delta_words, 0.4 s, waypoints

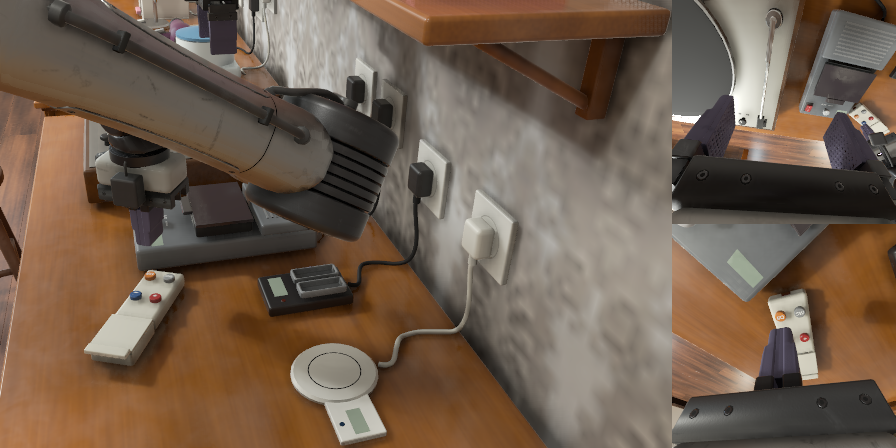R -221 426 722, 0 100 0, 98 0 -22, 0. L -174 253 1025, 0 100 0, 33 0 -94, 94. Camera 519, 2 49 87, 100 -4 0

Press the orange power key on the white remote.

R left 3 down 5 ccw 3 L right 0
